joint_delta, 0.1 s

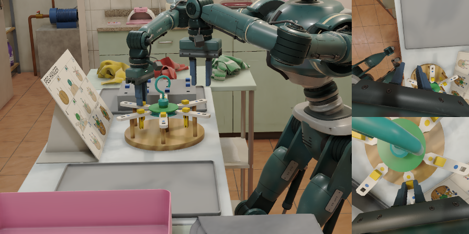R joints 97 40 -103 86 -83 81 92, 523 -217 114, 0 2 -100, 74 67 1, 17. L joints 102 34 -82 99 -77 102 -60, 441 123 259, 0 0 -100, 80 -60 0, 30. Torso joints 383. Base. Camera 1038 1613 697, -31 -89 -32, -94 34 -3

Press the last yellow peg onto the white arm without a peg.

R503501502500503503499483 L500500500501500500500500 B500500500
